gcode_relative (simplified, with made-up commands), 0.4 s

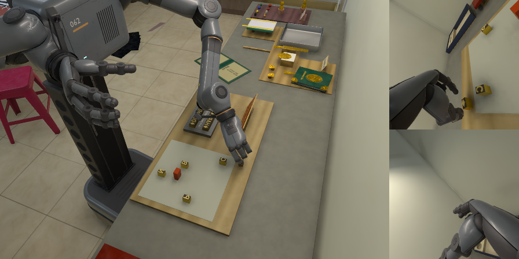R 515 -279 522, 89 43 -12, 44 -90 4, 96, tips 17 -13 122, 29 106 123, 6 107 125, -18 107 121. L 640 29 62, 39 18 -90, -63 77 -12, 19, tips 17 -22 124, 26 -71 125, 6 -43 75, -13 -40 66. Camera 864 -556 849, -39 56 -73, 85 53 -5

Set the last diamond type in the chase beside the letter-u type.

T2 G91 G1 X1.1 Y0.9 Z-2.4 A-0.1 B-0.4 C-0.1 S18.6
